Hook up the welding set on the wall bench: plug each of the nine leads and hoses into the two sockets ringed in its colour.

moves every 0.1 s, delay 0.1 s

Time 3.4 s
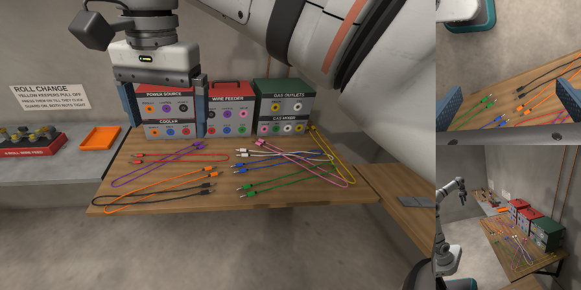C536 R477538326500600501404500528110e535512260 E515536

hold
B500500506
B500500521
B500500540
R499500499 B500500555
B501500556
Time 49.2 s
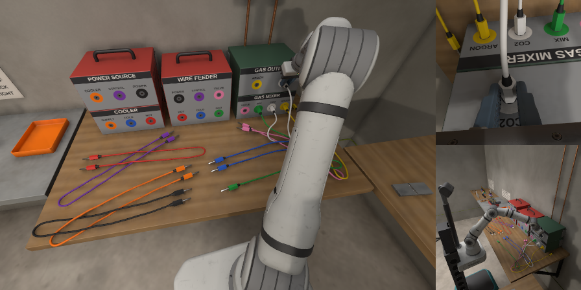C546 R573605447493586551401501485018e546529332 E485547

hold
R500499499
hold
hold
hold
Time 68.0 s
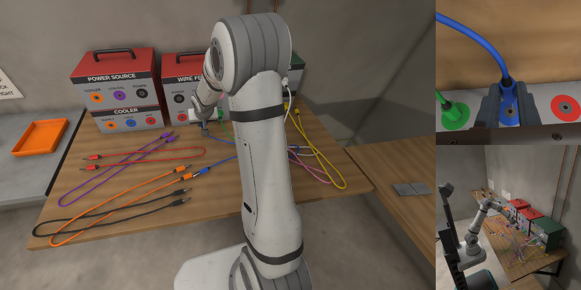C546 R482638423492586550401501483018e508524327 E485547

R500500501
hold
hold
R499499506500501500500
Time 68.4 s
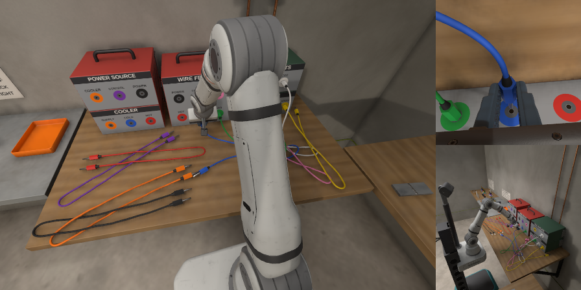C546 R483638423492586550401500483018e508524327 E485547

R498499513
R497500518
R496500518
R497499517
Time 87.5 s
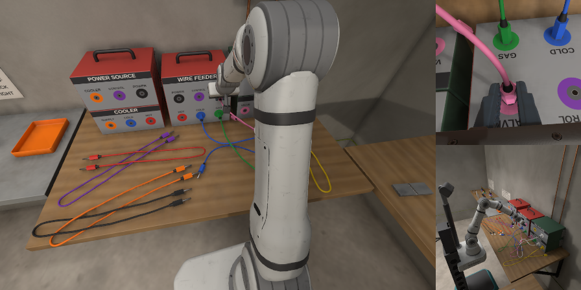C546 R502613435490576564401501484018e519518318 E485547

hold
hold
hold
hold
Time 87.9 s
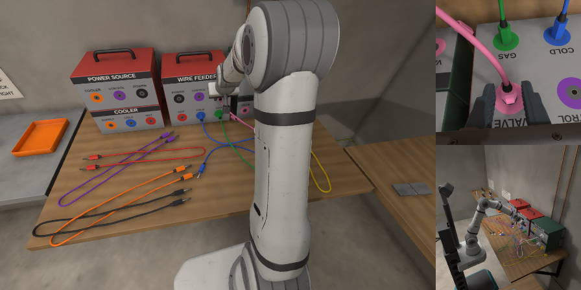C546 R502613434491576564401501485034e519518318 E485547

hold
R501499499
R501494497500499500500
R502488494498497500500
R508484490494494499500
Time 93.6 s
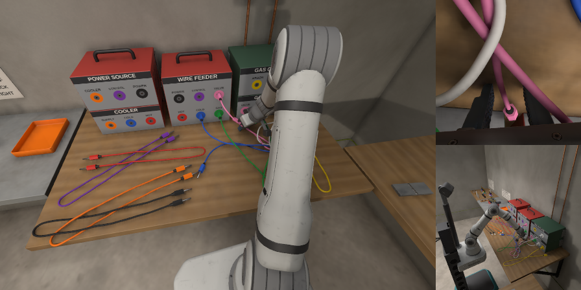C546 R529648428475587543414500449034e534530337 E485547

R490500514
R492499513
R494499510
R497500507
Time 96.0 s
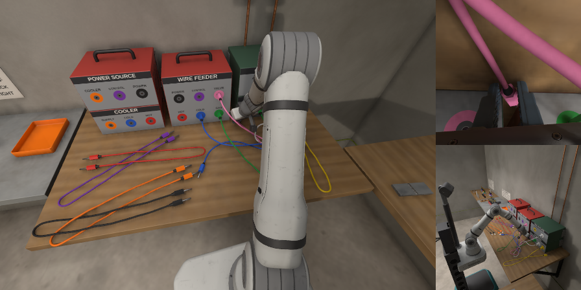C546 R523648439480583551407501462018e529533342 E485547

hold
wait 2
R501497494
R503493487
R505488477501501501500
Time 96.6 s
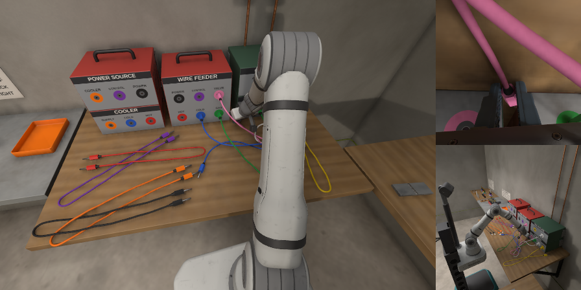C546 R523647437480583551407501462017e529532340 E485547

R506485470503502502500
R507481468506504503500
R508477469509505503500
R512471475511507503500
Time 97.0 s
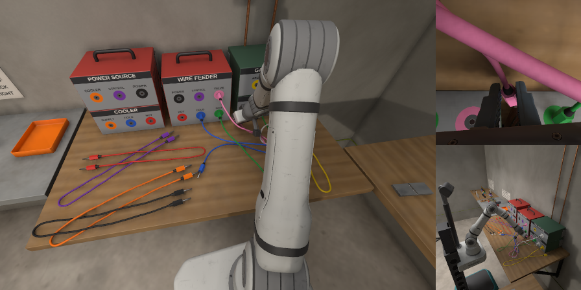C546 R525641426479580556406500466017e530523328 E485547

R517467482513508504500
R523478489513508504500
R529497495513508504500
R522513506512507502500
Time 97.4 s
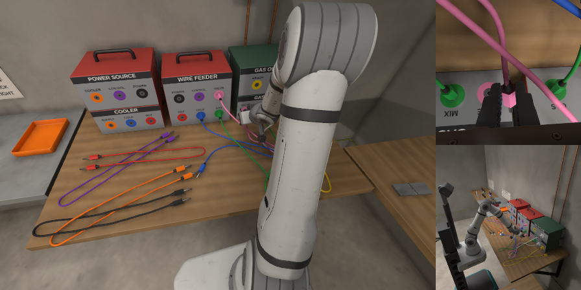C546 R533632420483566573403500477015e533519320 E485547

R510518516510506501500
R501515519506504500500
R498510516503502501500
R498504509
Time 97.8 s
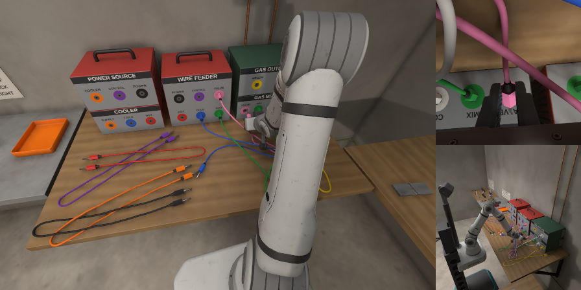C546 R536637425486559580401500483015e534524329 E485547

hold
hold
hold
R500499500496500499500
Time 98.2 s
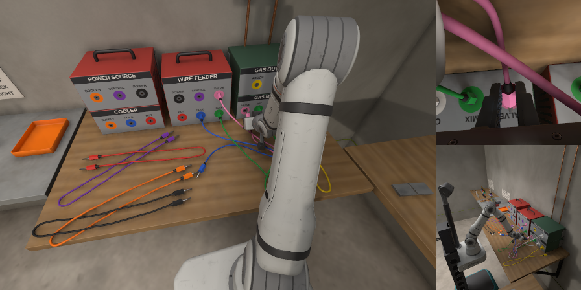C546 R535638427486558580401500483015e534525330 E485547

R500499499492500498500
R500498499489500498500
R500498498487499498500
R500498498488499498500
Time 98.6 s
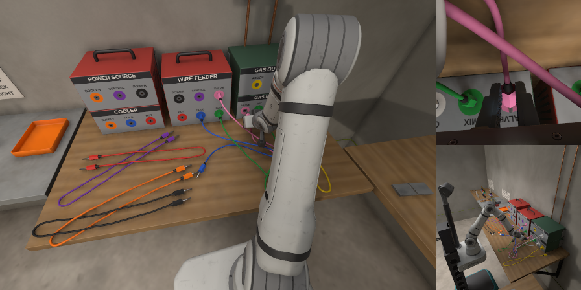C546 R535638426487569571402500483015e533523327 E485547

R501498498489500497500
R500499498490500498500
R501498499491500498500
R501499498491500498500
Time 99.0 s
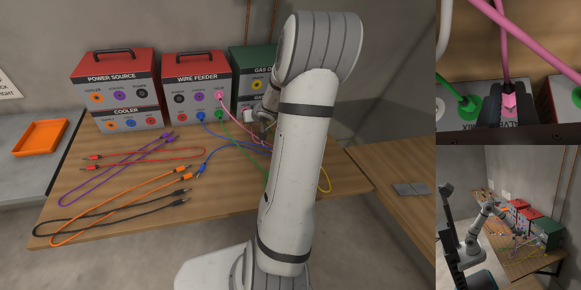C546 R536637426489577562402500482015e532522326 E485547

R500499497491500498500
R500499497490500498500
R501499497490500498500
R502499497489500498500
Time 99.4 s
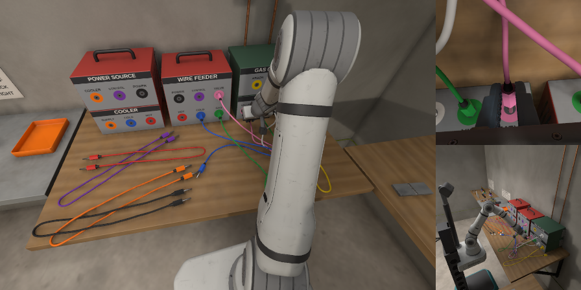C546 R536636426491584553402500482015e531523327 E485547

R502499497489500498500
R501499498492500498500
hold
hold
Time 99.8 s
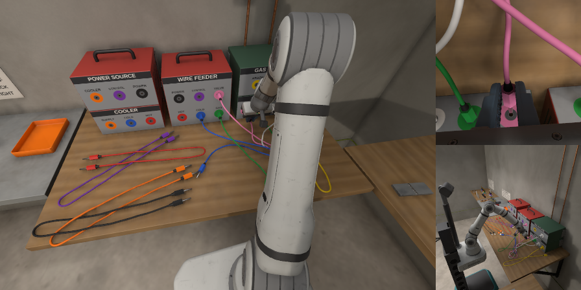C546 R536636425493590543402500482015e531523328 E485547

hold
R500500505
R498500512
R497500517
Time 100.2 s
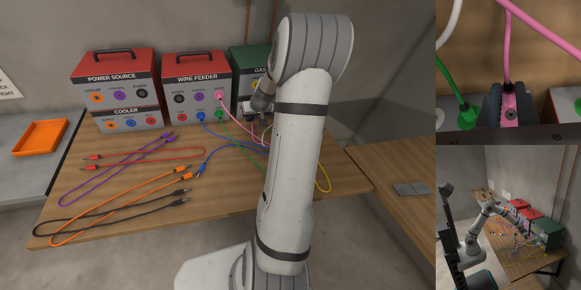C546 R536636428493590542402500482015e531524330 E485547

R497499517
R497499517
R497499517
R497499519
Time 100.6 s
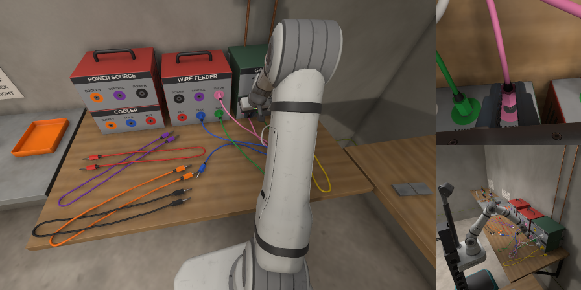C546 R535636434493591541402500482016e531527335 E485547

R496498522
R496497518
hold
hold
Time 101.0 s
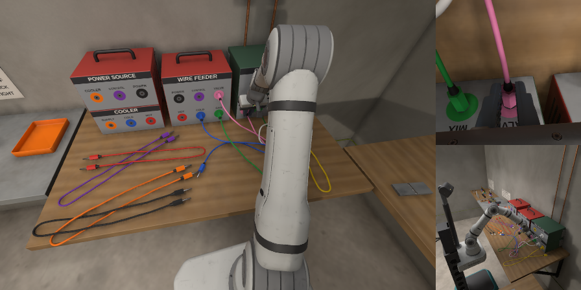C546 R534636437493591540402500483015e530529337 E485547

hold
R498497511
R497497514
hold
hold
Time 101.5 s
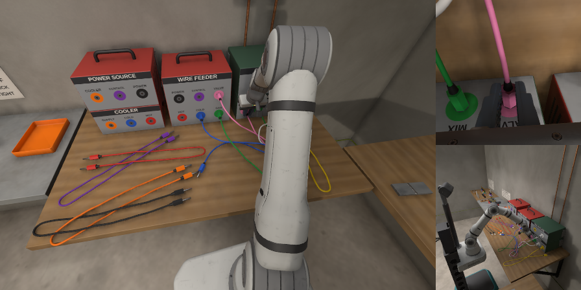C546 R534636438493592539402500482016e530530339 E485547

R497497514
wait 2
R499498506
R500499500
R500499498
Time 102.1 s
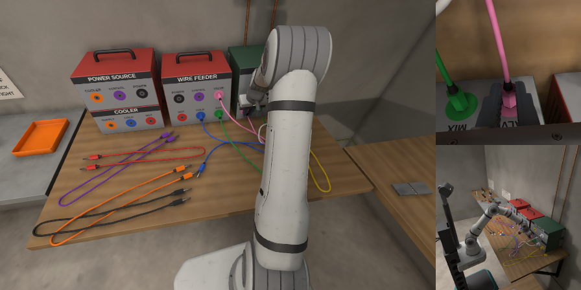C546 R534637437493591541402500482016e530529337 E485547

hold
hold
R500498499500500500519
hold
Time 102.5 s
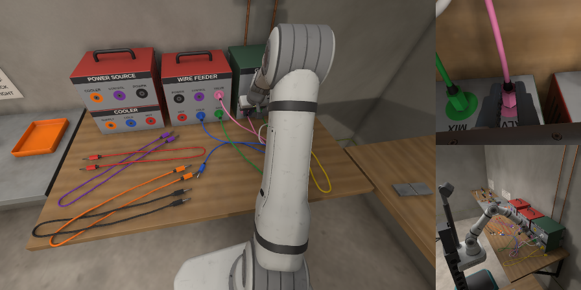C546 R534637437493590542402501482015e531529336 E485547

hold
hold
hold
hold
R500499499
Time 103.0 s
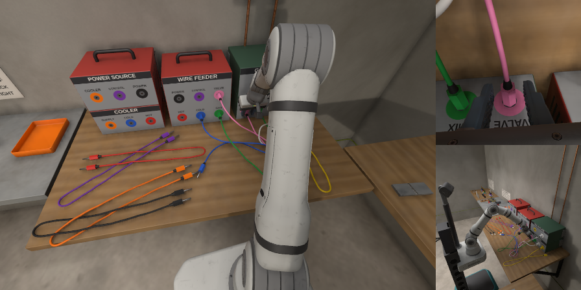C546 R534636437493590542402501482035e531529336 E485547

R501493498
R501484496500501500500
R504470491500502500500
R508457486499504500530
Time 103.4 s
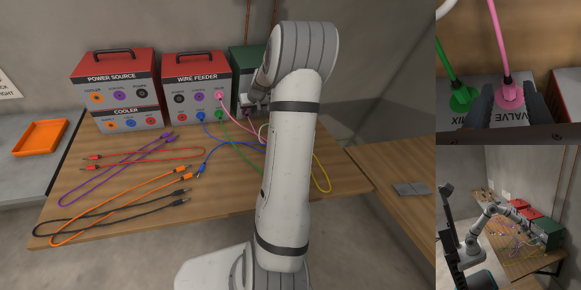C546 R535630435494590542401501484035e530526332 E485547

R515446481499505500500
R520442479499506500500
R523442479499506500500
R528446482498506500500
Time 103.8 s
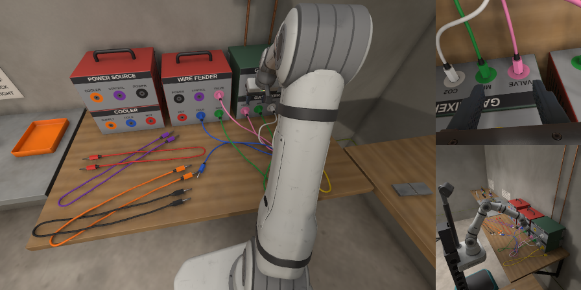C546 R542608427497591542400500491065e531518318 E485547

R539460490498506500500
R551476499498507500500
R561490507498507500500
R566497511498506499500
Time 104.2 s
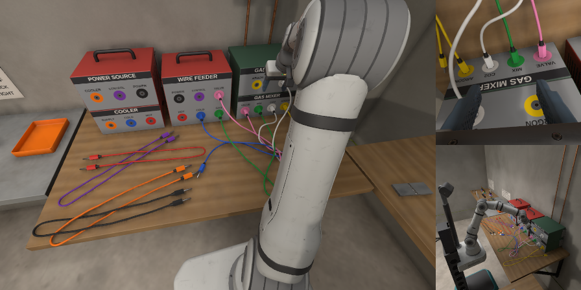C546 R561596425500592540400500500065e536517315 E485547

R568500512499506499500
R567502512499506500500
R561508511499507500500
R552518509499507500500
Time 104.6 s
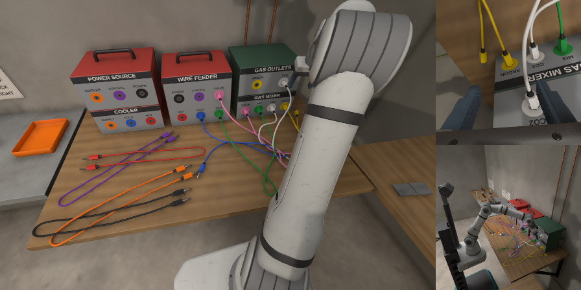C546 R587597429503593538400500509065e547523324 E485547

R533535505499506499500
R518547502499506499500
R508544500499505499500
R506530500
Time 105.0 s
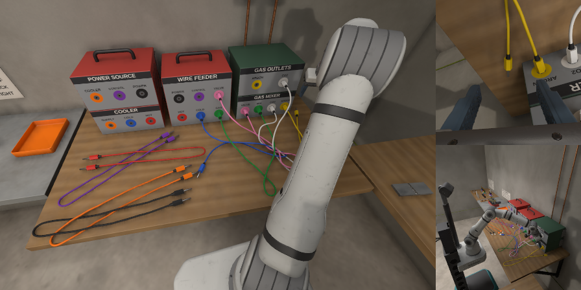C546 R597613430507593536401501517065e552529330 E485547

R504514499500502500500
hold
hold
hold
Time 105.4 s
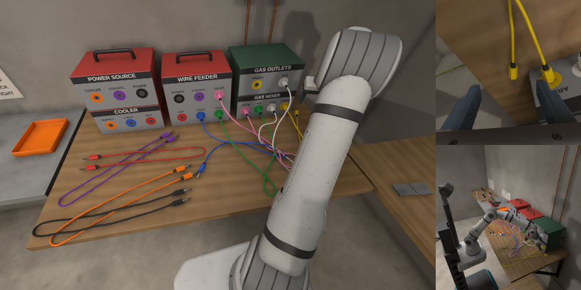C546 R598617430507593535402501519065e553530331 E485547

R501509505503500500480
R501520512506501499500
R503536522509502498500
R503545530512503497500
R504549532514503497500
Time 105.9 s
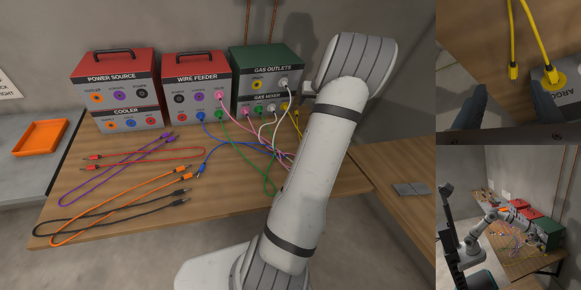C546 R599629438510588545402501521045e555535336 E485547

R504545530514503498500
R505536524511502498500
R504527520507501498500
R503518515
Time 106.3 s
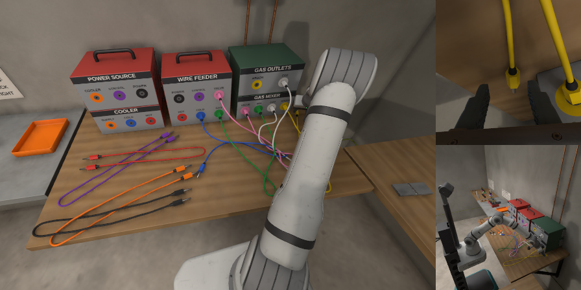C546 R601645448514581557403501524045e558544345 E485547

R501512510502500500500
R501506505
hold
hold
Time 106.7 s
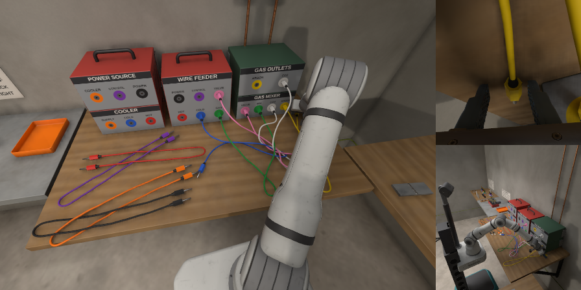C546 R602648451514580559403500524045e559547347 E485547

hold
R500500500500500500460
R500500500500500500460
R500500500500500500460
R500499500500500500462
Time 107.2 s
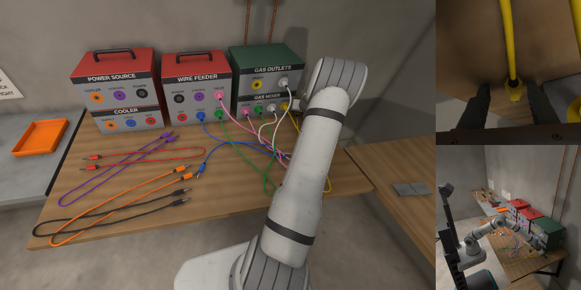C546 R602648451515580559403500524029e559547347 E485547

hold
hold
R500500499
hold
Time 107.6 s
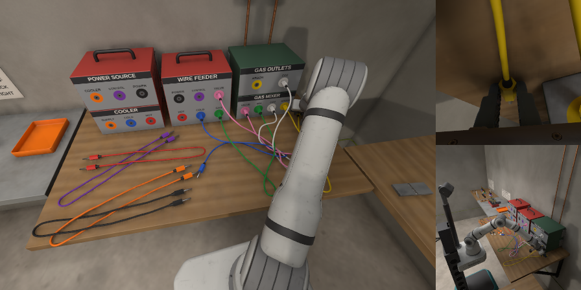C546 R602648451514580559403500524018e559547347 E485547

hold
hold
R501496494
R501491487
R502485477500499499500
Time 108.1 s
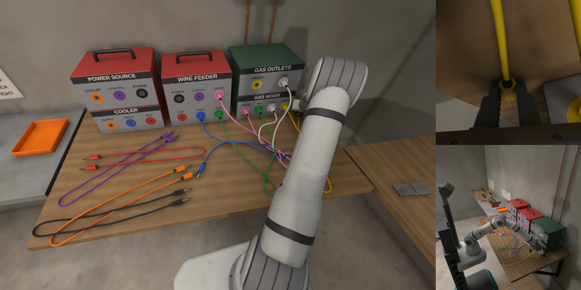C546 R602646448515580559403500524018e559545345 E485547

R502480470500498500500
R502470471500496500500
R502459476500495500500
R500446486500494500500
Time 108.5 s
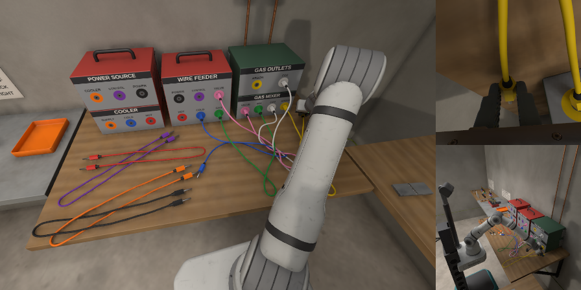C546 R602635438512579560402501519018e557535335 E485547

R500436494499493500500
R500429499499493500500
R498429500500494500500
R489437498500494500500
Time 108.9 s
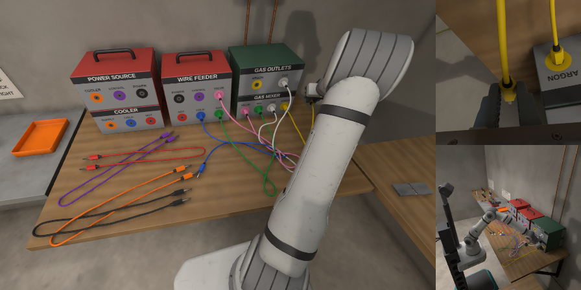C546 R602612436508580560401501511018e554527326 E485547

R477449495500494500500
R457470491500493500500
R441487487500493500500
R431497484500493500500
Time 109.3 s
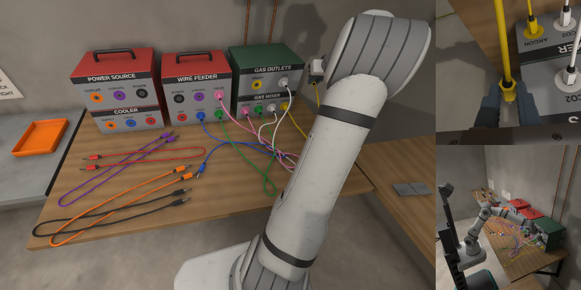C546 R590595434503580560400501503018e545520318 E485547

R429499483500494501500
R429500483500494501500
R431503483500493501500
R441512487500493500500
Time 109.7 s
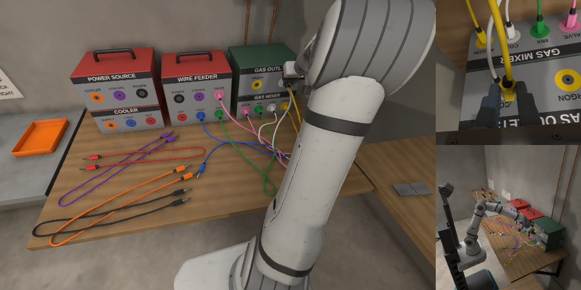C546 R562594428497579561400501494018e534514308 E485547

R456522492500493500500
R474526504500494501500
R487523515500495501500
R495514519
